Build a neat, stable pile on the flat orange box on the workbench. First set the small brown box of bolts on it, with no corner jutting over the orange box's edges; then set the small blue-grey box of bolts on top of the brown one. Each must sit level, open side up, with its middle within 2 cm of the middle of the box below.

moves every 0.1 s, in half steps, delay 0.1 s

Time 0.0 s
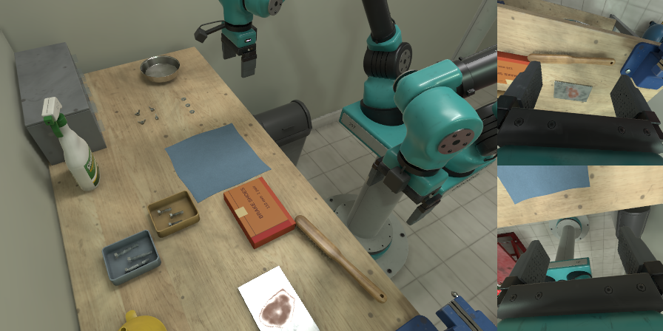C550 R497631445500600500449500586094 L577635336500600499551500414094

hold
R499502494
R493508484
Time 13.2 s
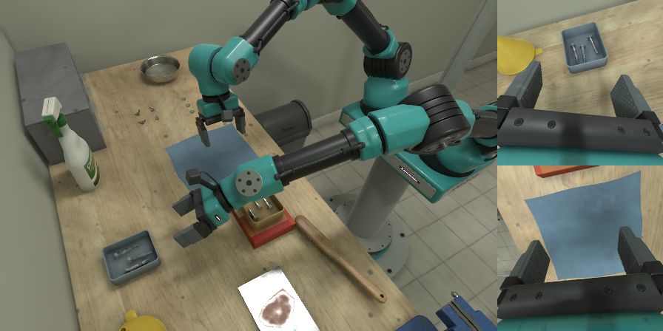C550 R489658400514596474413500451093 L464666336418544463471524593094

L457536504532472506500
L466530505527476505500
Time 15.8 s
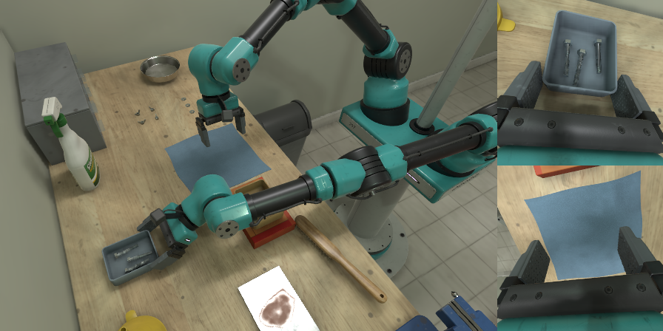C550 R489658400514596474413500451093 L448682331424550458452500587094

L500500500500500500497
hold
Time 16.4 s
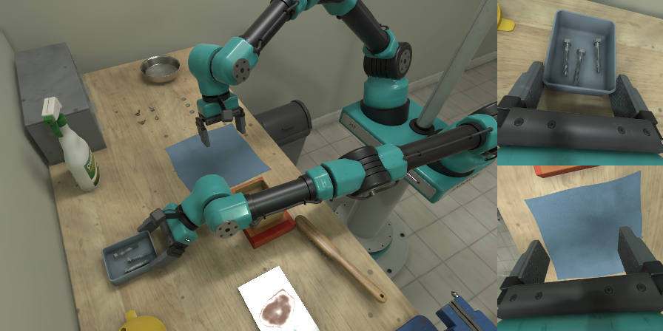C550 R489658400514596474413500451093 L448682331424550458452500588089

L506490499
L512474503
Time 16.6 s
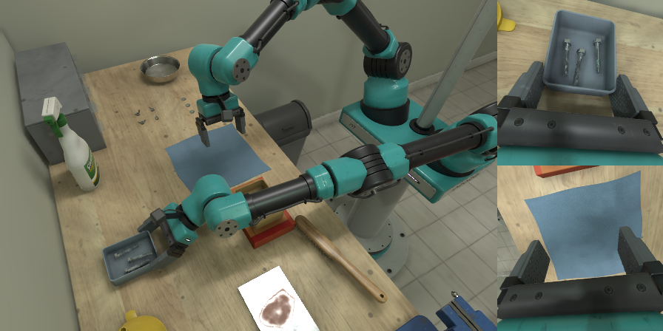C550 R489658400514596474413500451093 L448681330424550458452500587089

L521462511
L536448515
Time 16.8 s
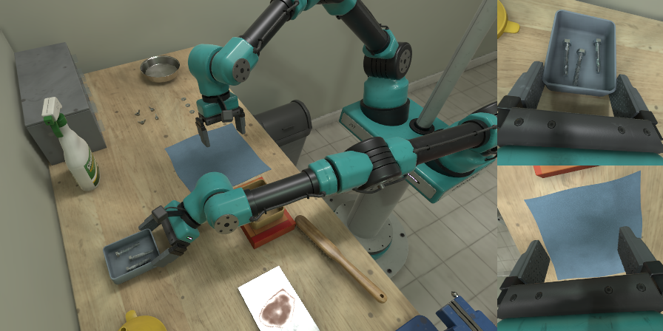C550 R489658400514596474413500451093 L451677331424550458452500587089

L552446518500502500500
L566444519
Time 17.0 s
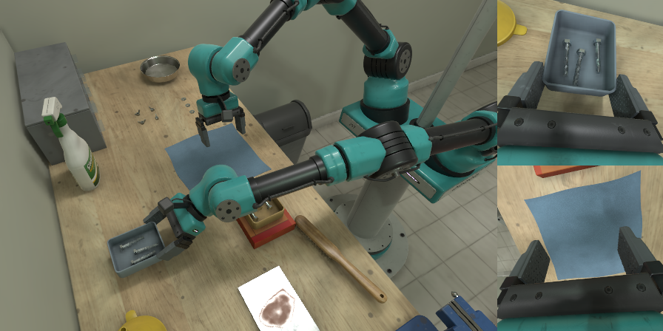C550 R489658400514596474413500451093 L456671333424549458452500588089

L578452522501504498500
L585460526501508498500
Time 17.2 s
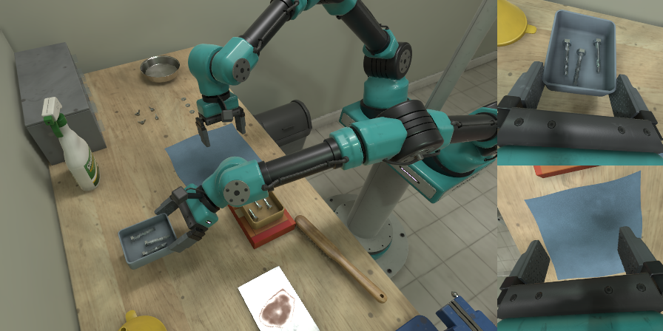C550 R489658400514596474413500451093 L464665336423549459453500588089

R500500500 L594470527500512500500
L592484526497520501500
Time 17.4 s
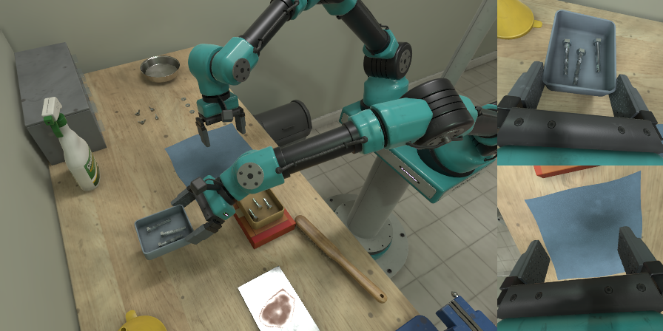C550 R489658400514596474413500451093 L475662339421549463457500590089

L584492524497528501500
L569498521499532502500
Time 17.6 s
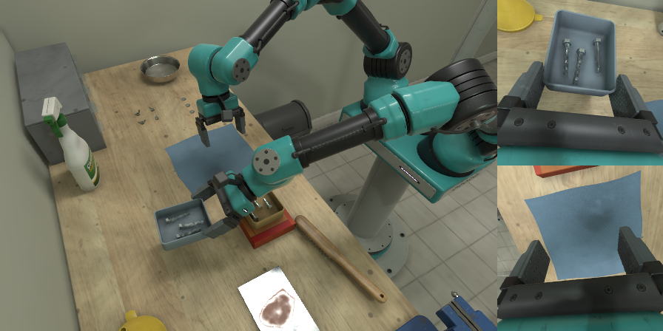C550 R489658400514596474413500451093 L484660342417548471467501594089

L557500518499534502500
L546500517499536502500
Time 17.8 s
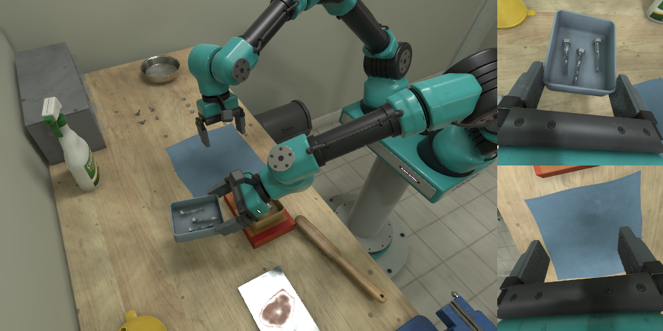C550 R489658400514596474413500451093 L490660344414547482480501598089

L537500513500536500500
L530496512501536498500
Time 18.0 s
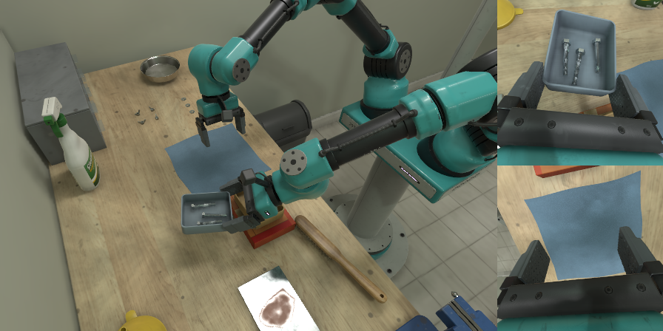C550 R489658400514596474413500451093 L495660345412547494493501600089

L527494510501536498500
L526492504501534498500
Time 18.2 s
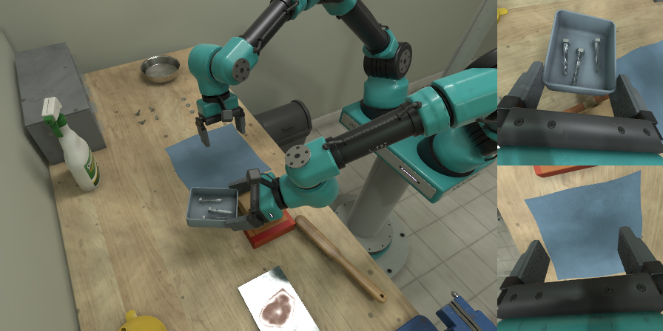C550 R489658400514596474413500451093 L498659346412547506507501600089

L524492507499536497500
L520492505498534499500
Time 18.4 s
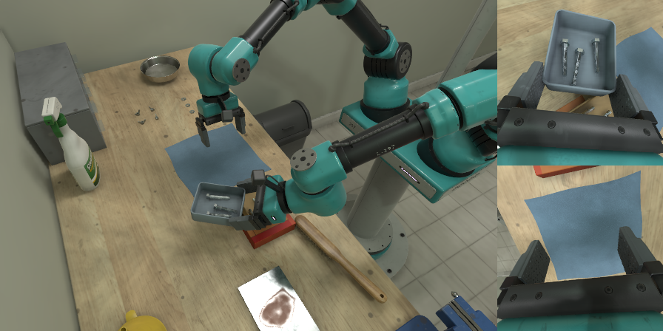C550 R489658400514596474413500451093 L501658347415549518521501598089

L520492503500534500500
L521492504501536498500
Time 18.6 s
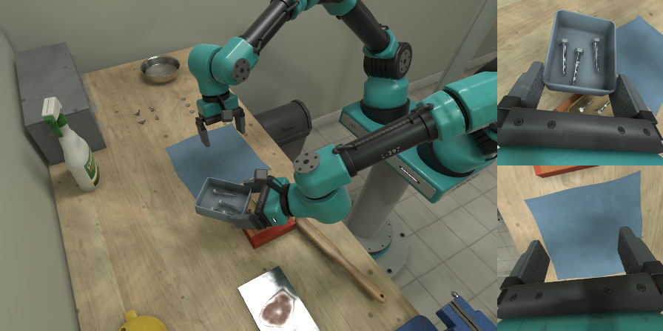C550 R489658400514596474413500451093 L503657348418549529534501594089

L523496505499536497500
L521500504500534500500
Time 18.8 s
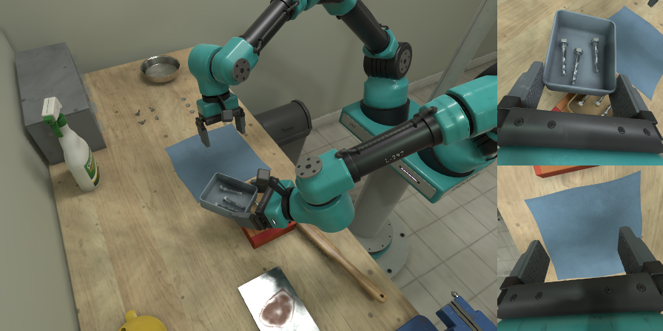C550 R489658400514596474413500451093 L505657348423550540547500589089

L523502505500536500500
L525506506500536500500
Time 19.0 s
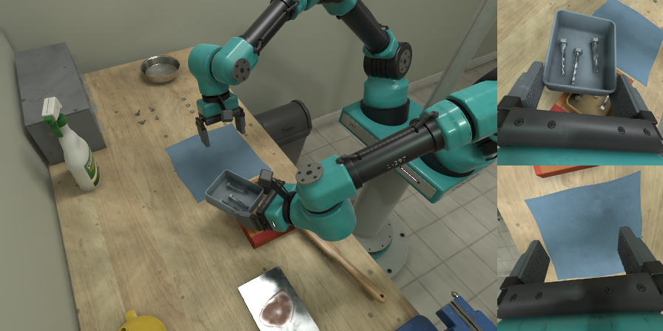C550 R489658400514596474413500451093 L508657349430550550558500581089

L526508507500536500500
L526510507502534501500
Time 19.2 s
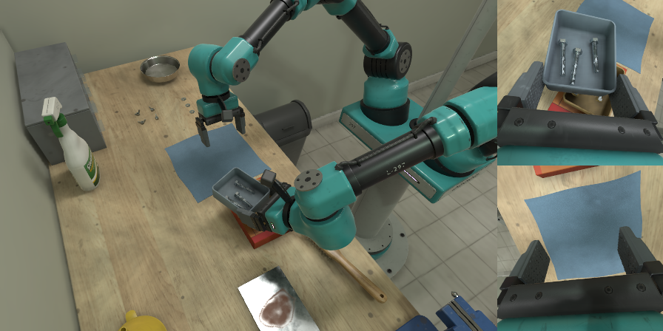C550 R489658400514596474413500451093 L511658350437550559569500573089

L526512507502534501500
L525512506500532500500
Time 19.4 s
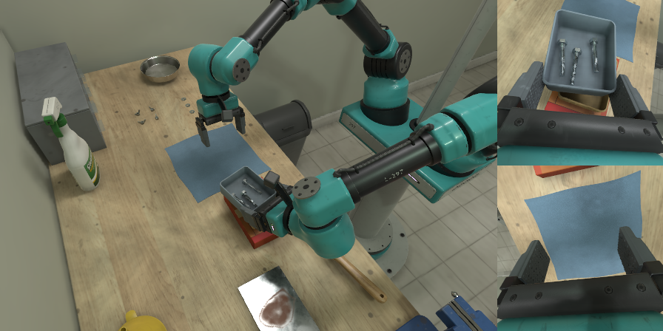C550 R489658400514596474413500451093 L514659350445550567578500563089

L519510507500526500500
L516510505500520500500
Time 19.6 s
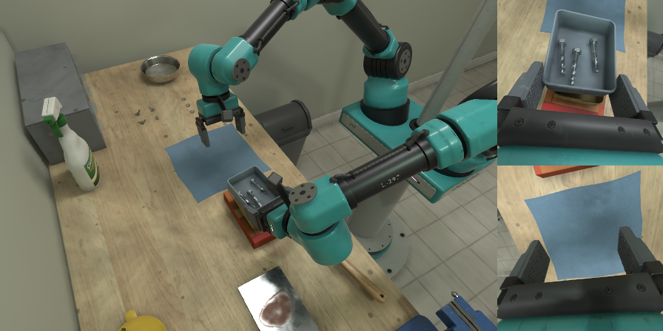C550 R489658400514596474413500451093 L516661351453550573584500554089

L511508502500514500500
L504504500502508501500
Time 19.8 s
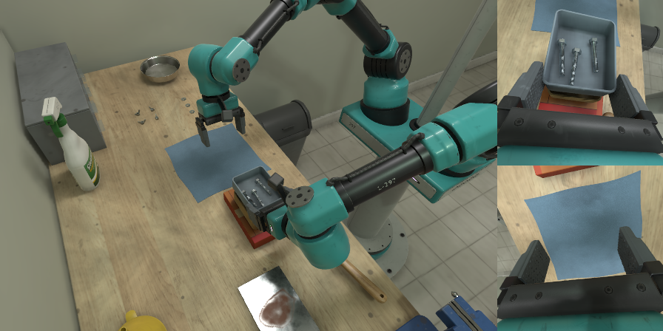C550 R489658400514596474413500451093 L518661351457550575587500550089

hold
hold
